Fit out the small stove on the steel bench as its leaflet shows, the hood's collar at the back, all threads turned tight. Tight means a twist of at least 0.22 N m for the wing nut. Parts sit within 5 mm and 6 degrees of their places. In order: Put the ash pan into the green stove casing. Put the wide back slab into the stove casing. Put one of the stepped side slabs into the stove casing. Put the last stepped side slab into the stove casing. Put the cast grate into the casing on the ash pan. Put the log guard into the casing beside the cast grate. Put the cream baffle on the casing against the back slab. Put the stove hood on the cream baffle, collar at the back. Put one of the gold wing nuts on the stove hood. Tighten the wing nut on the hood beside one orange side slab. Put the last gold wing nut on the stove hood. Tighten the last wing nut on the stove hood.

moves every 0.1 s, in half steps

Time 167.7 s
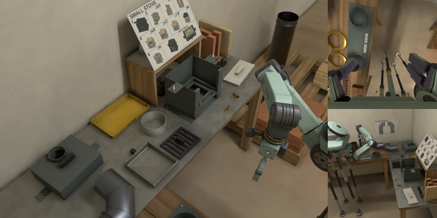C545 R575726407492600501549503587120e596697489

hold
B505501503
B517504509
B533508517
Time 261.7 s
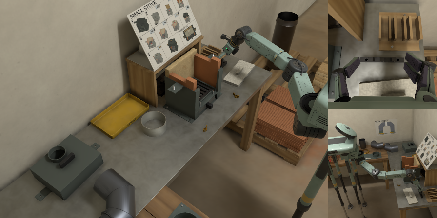C545 R578792652462587533565500576108e651749557

R498520501
R495534504
R492542503
R494542502
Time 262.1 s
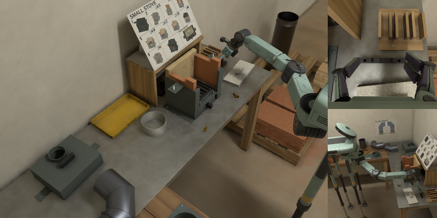C545 R577798652462587532565500576108e650752557

R495538504
R495528504
R497522502
R498512501
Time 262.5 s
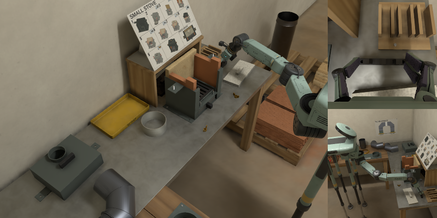C545 R576805653462587532565500576108e648755557

hold
hold
R500500500502502499468
hold
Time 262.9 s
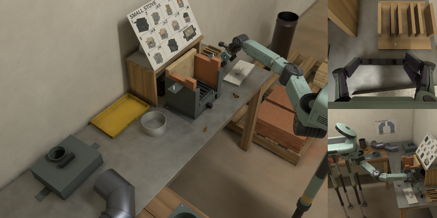C545 R576806653462586533566499576105e648755557

R500500500500500500500
hold
hold
hold
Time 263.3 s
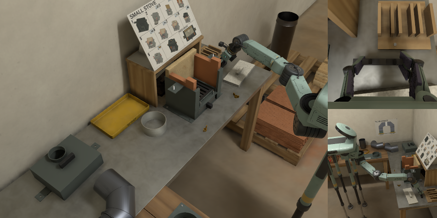C545 R576806653462587533565500576086e648755557

hold
hold
hold
hold
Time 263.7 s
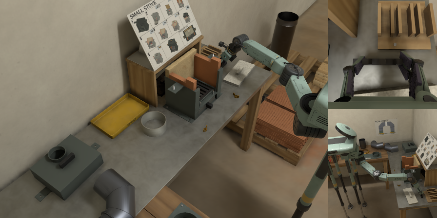C545 R576806653462587533565500576085e648755557

R498486501
R498470501
R498442501
R502426499500500500500
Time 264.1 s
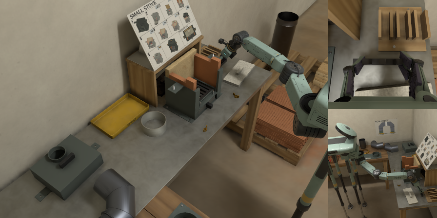C545 R576798653462587533565500576085e648752557

R505430489
R507444475
R515452452
R520452429
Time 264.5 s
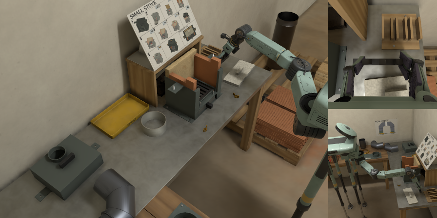C545 R578787646463587533566499575085e655747557

R527454411e591500478
R531454400e588500475
R535462392e591494468
R536470394
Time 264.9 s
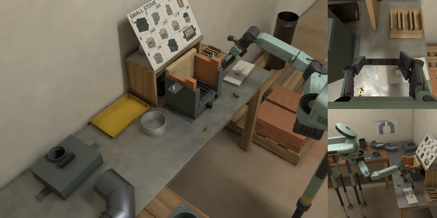C545 R585779625463587533566499575085e674746551

R541480390
R540486392
R537492388
R530496389
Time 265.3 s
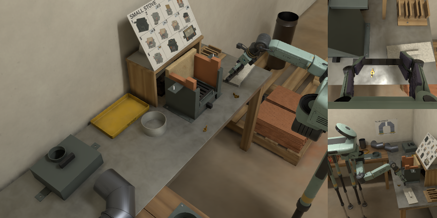C545 R592777603463586533566499576085e691746542

R516498387
R499496390
R476496396
R460496408
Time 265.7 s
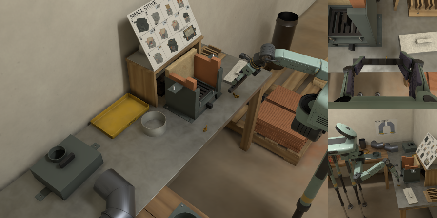C545 R591777580463587533566499576085e698746536

R437498417
R420500427
R407508444e420492553
R399514457e407498556
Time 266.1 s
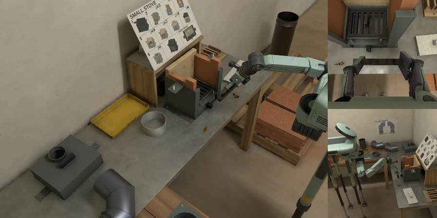C545 R573779567463587533565499576085e688743544

R401518476e402496549
R407518488
R432512498
R456506500
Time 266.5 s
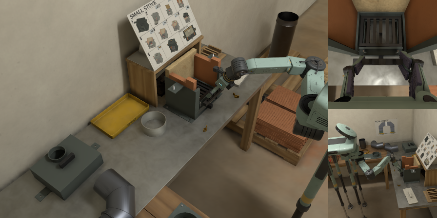C545 R556783565463587532565500576085e669742553

R482500503
hold
hold
hold
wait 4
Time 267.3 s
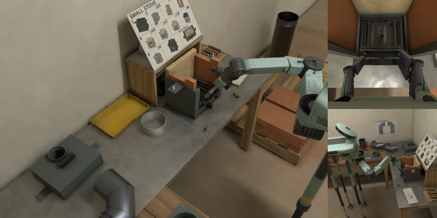C545 R555783565462587532565500576085e667742554

R494496505
R487498509
R481498514
R479498515
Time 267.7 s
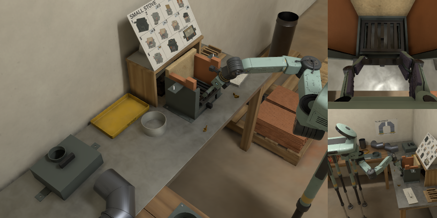C545 R552783567462587532565500576085e665742554

R482498516
R487498512
R493496508
R498496501
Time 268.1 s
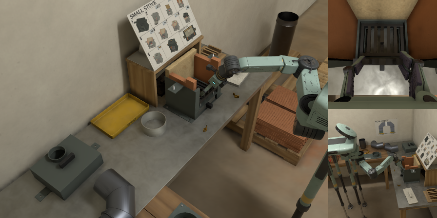C545 R549784570462587532565500576085e662742555

R500500500
R502506499
R502510499
R502514499
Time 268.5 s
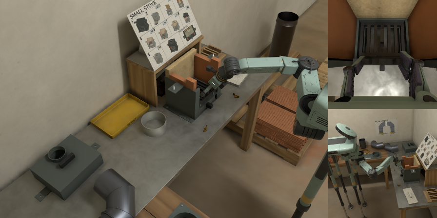C545 R549786570462587533565500576085e662743555

R500518500
R500522497
R500522497
R502520499
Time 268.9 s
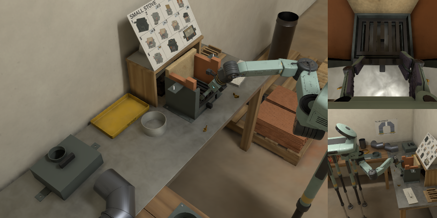C545 R549791570462587533565500576085e662746555

hold
R502502499
hold
hold
R500500500500500500510
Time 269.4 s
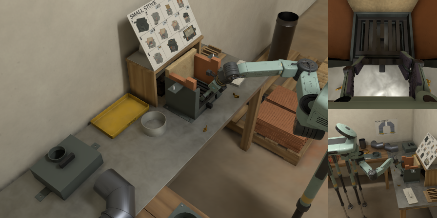C545 R549792570462587533565500576086e662747555

hold
hold
R500502500
hold
hold
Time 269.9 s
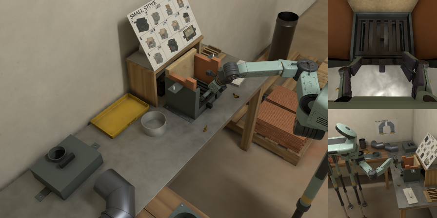C545 R549792570462587533565500576096e662747555

hold
R502488499
R503472498
R508450497
R511438495500500500460
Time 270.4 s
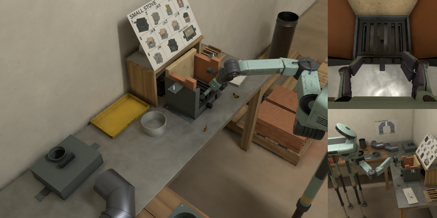C545 R550786569462587533565500576096e663744555

R513448491500502500460
R515462489500504500460
R525480489500510500460
R539492492500516500460
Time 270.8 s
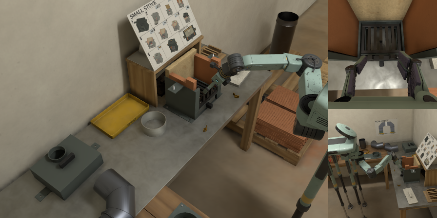C545 R554778567463586534568500573076e665739554

R554502503500528500464
R566508516501536502500
R578516535503546500500
R589520551503554500500
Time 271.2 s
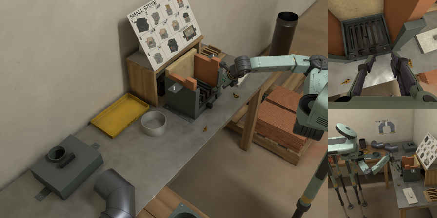C545 R567779570472586543584500554040e673739551

R588522567503558500500
R581520577503560500500
R568516586502556499500
R558512596502552499500
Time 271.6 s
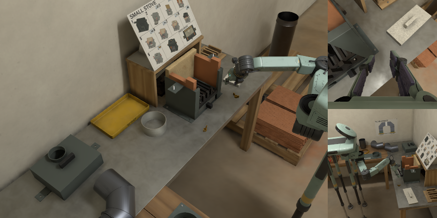C545 R584783586492585552599500515040e679739549

R546508603503548500500
R536506607503546500500
R531506606503542498500
R530508609503542498500
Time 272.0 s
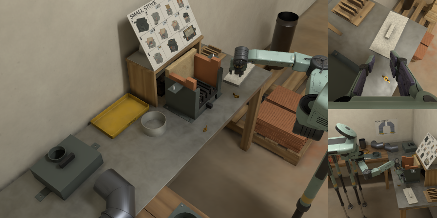C545 R593785608510584553598500481040e674739551

R532514605504540499500
R536518603504540499500
R536522593503538498500
R533522575502534499500
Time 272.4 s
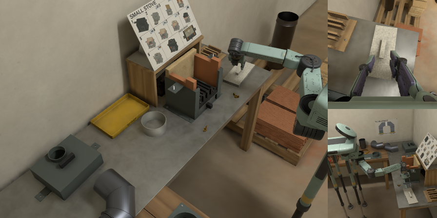C545 R601789629526584548589499454040e663740555

R525520551503524500500
R515512531503514500500
R505506514
hold
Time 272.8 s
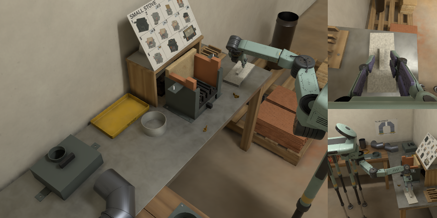C545 R605792637532583545582500443040e658742556

hold
hold
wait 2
R498500501
hold
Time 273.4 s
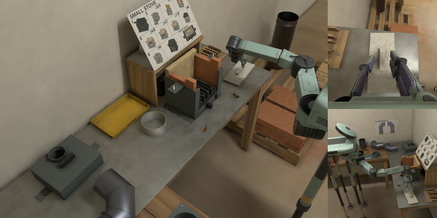C545 R604792637532583546582500443040e658742556

hold
hold
R500510503
R501522504
R502536506
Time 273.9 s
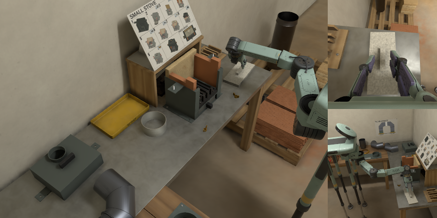C545 R605795637532583546582500443040e658743556

R505542506
R505542506502500499500
R505538506
R502530506
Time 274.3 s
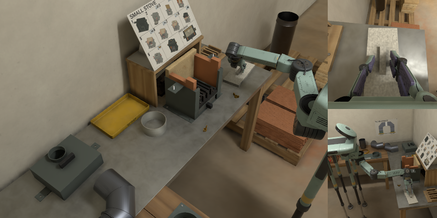C545 R605803639532583546582500443040e658747556

R504522505
R501512502
hold
R500500500
R500500500500500500469
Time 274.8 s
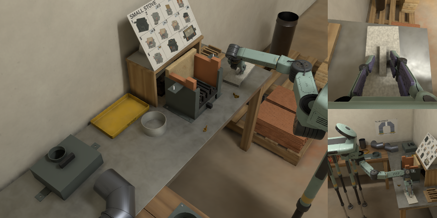C545 R606805639532583546582500443040e658749556

hold
hold
hold
hold
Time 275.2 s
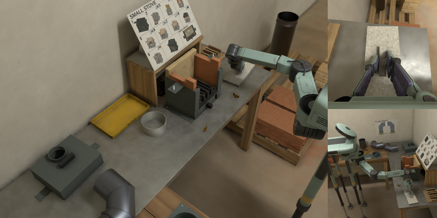C545 R606805639532583546582500443018e658749556

hold
hold
hold
hold
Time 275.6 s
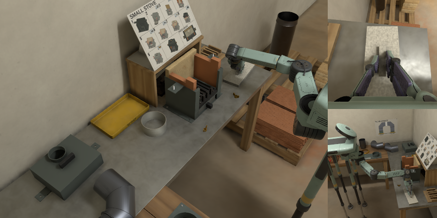C545 R606805639532583546582500443018e658749556

hold
R500488500
R500472500
R501442502
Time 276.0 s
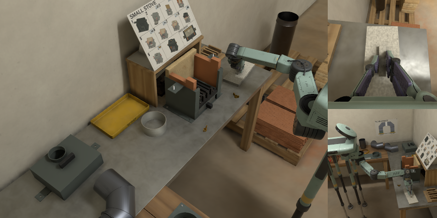C545 R606803639532583546582500443018e658748556

R500418500
R499402498
R496396495
R493390490500502500500
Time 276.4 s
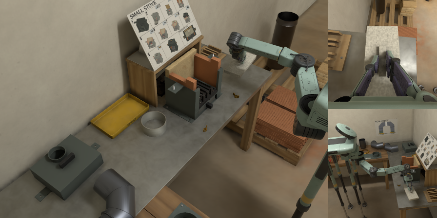C545 R606785639532583546582500443018e658738556

R491388487
R485388486
R483390483
R472388478500502500500
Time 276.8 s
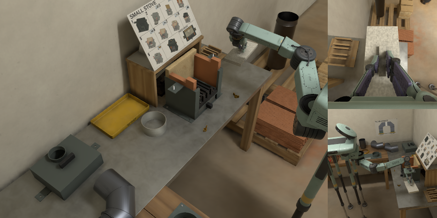C545 R603762636532583545582500442018e654727555

R467394475
R457408472502502499500
R448420466503502500500
R438440463
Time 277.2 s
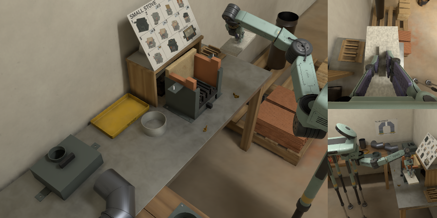C545 R594743630533583545581500441018e646716553

R430456459500502500500
R420472455500504500500
R411478449
R403482445502502499500e420496492
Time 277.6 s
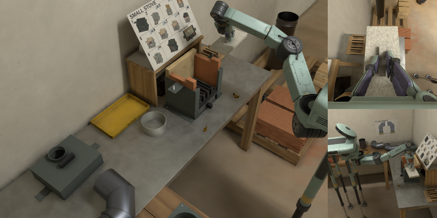C545 R577736621533583544579500439018e632712552

R404484446
R399488447500502500500
R399488447
R401490446e411484463
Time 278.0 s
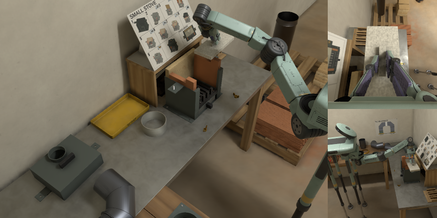C545 R557733610535583543578500438018e614712548

R400492444e411482456
R406500442501502502500e414488454
R408508436501502502500e417496454
R428516436502504499500e439498460
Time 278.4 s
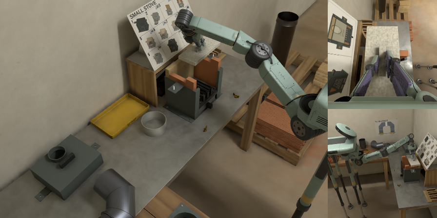C545 R537734598535583543578500437018e595709538

R444520437500504500500e458498469
R465518452e478496484
R478514467e491498491
R492508486e498498497
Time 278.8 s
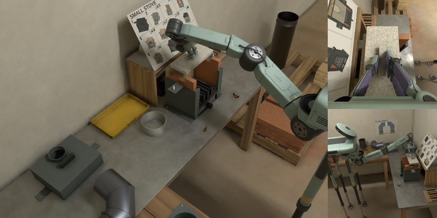C545 R528738587536583543576500435018e590709534

hold
hold
R502496499500502500500
hold
